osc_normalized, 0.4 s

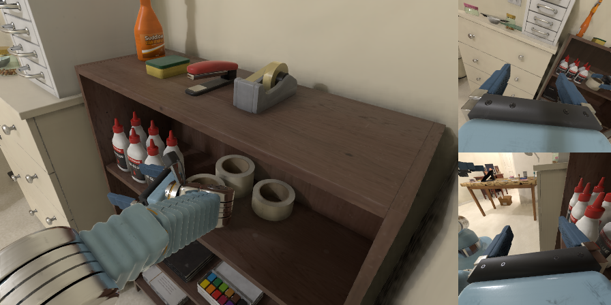R 364 -308 853, 49 86 -13, 87 -48 11, 94. L 317 258 964, 88 -47 -7, -46 -88 11, 94. Camera -148 -485 1271, 83 -8 -55, -8 -100 3

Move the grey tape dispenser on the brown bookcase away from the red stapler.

[-0.001, 0.004, 0.003, -0.001, -0.006, -0.015, -1.00, 0.001, 0.000, 0.009, 0.000, 0.000, 0.000, -1.00]
